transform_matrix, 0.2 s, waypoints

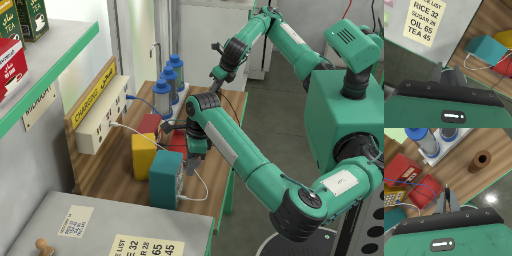R 465 -322 224, 32 -20 -93, -68 -73 -7, 11. L 573 227 294, 17 2 -99, 9 -100 0, 30. Base. Camera 586 1211 1148, -2 -81 -59, -100 2 1
right matrix: 0.665 -0.676 0.319 0.465 -0.648 -0.734 -0.204 -0.322 0.372 -0.070 -0.926 0.224; gripper: 0.011
left matrix: 0.982 0.092 0.167 0.573 0.090 -0.996 0.020 0.227 0.168 -0.004 -0.986 0.294; gripper: 0.030
base: 0.000 0.000 0.000

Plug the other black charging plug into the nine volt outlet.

right matrix: 0.695 -0.636 0.336 0.491 -0.612 -0.768 -0.187 -0.275 0.377 -0.075 -0.923 0.234; gripper: 0.000
left matrix: 0.982 0.092 0.167 0.574 0.090 -0.996 0.019 0.227 0.168 -0.003 -0.986 0.293
